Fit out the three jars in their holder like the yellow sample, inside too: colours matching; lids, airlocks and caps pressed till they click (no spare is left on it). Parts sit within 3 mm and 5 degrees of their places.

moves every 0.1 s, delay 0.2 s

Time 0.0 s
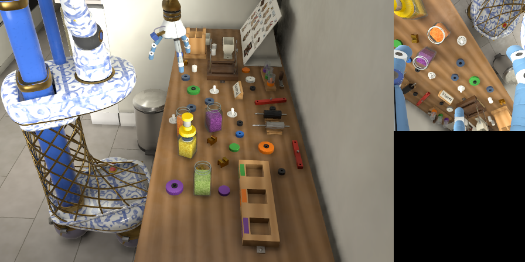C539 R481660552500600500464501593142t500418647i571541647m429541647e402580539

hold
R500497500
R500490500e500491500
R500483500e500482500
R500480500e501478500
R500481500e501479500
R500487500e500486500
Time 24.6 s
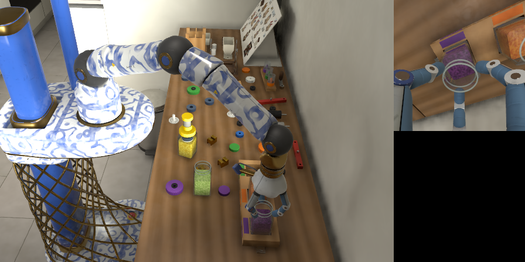C539 R547704417500600500584500554050t500467647i531518647m474515647e488610463

R485480514500498500500t500486500i511507500m486508500
R473485527500496500500i507504500
R466490535500494500500
R463495537500494501500m498501500
R462497537500494501500
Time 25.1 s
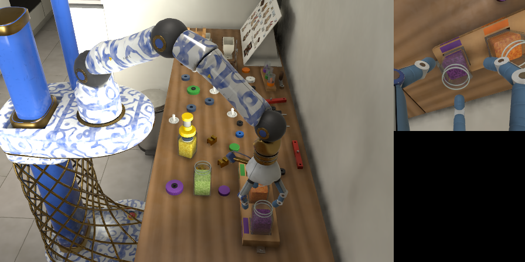C539 R539696425501600500582499558082t500451647i543525647m458524647e480592470

R462497537501494501500
R463497538501494501500
R463498538500493501500e479475522
R463498537500493501500
R465499535501494501500
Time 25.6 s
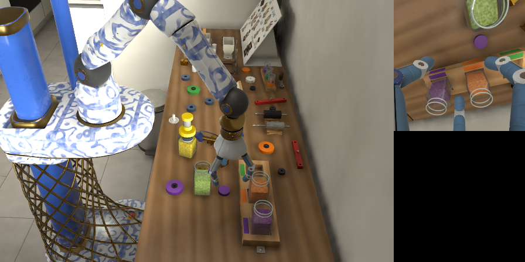C539 R522694443501600500575499566083t500450647i543525647m457525647e470578479

R474504525501496501500
R485509514
R495507506500499501500
R499502502
hold
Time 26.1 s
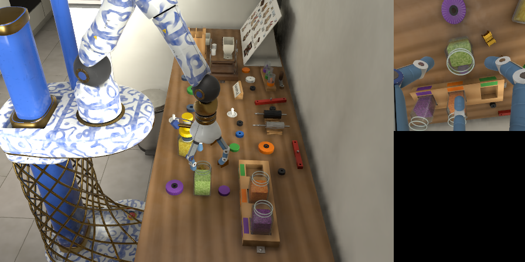C539 R506696459501600500569500572083t500450647i543525647m457525647e462570486

R500500500
R500501500t500503500i498499500m502499500
R500506500t500505500i496498500m504497500
R500511500t500505500
R500514499t500505500i496498500m504497500
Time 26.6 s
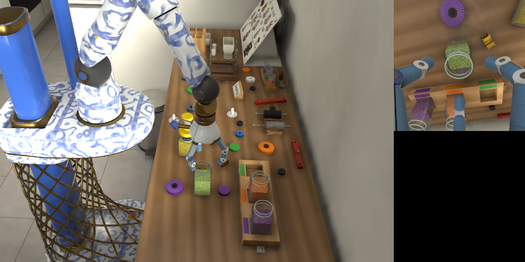C539 R506697460500600500569500573081t500452647i542524647m458524647e462570486

R500514499t500505500i496497500m505498500
R499514500t500505500i496497500m505498500
R499512500t500505500i495497500m505498500
R499507500t500505500i495498500m504497500
Rt500505500i495497500m504497500
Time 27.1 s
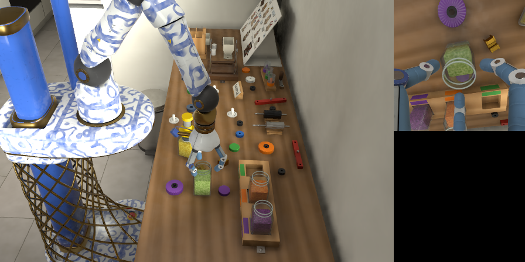C539 R506705460500600500569500573065t500461647i536520647m465520647e467574483

R500500500t500505500i495497500m505497500
Rt500505500i495497500m505497500
Rt500505500i495497500m505497500
Rt500501500i495497500m505497500
Ri499499500m505497500
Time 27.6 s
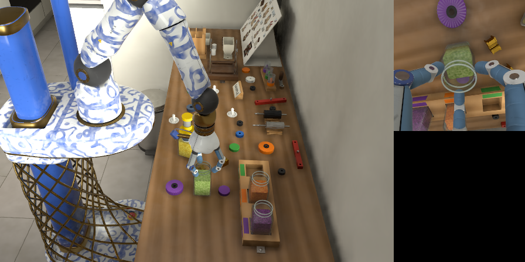C539 R506706460500600500569500573051t500467647i529517647m471516647e468575483

Rt500503499i497499499m502499499
Rt500512496i487493495m511494495
Rt500521492i477487489m520489490
Rt500525490i471483485m527485486
Ri472483485
Rt500523491
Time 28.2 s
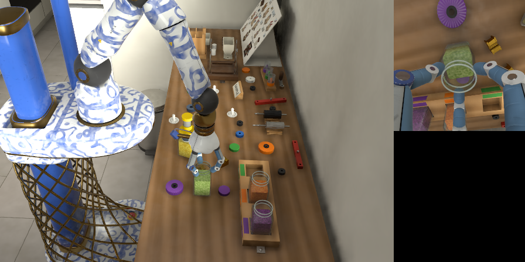C539 R506706460500600500569500573045t500469646i527516646m475514646e468575483

hold
hold
R500498500
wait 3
R500487500i473482485
R503475501
R515467506
R530464511
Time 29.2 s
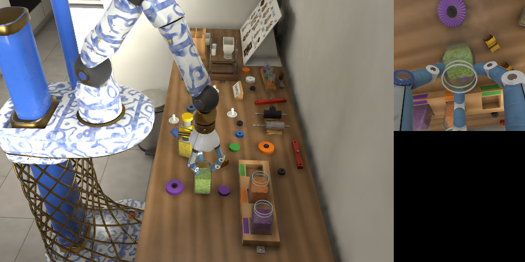C539 R506702459500600500569500572045t500469646i527516646m475514646e466574484

R541469515
R547477517501500500500
R551488519
R552498519
R552506519
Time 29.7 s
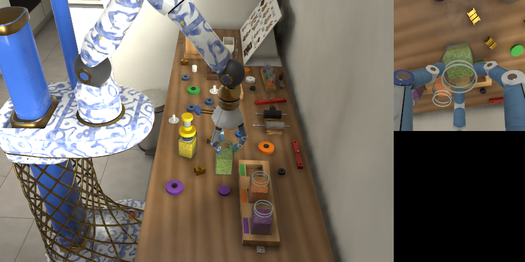C539 R526687466500600500569500572045t500469646i527516646m475514646e466572490

R548511518
R535515513
R521515507
R508509502
R502503501i473481485m525484486
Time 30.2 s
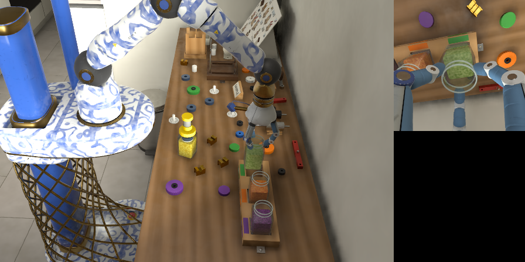C539 R550693474499600500569500572045t500469646i527516646m475514646e484587492

hold
hold
R500504499500501500500
R501511500
R501515500
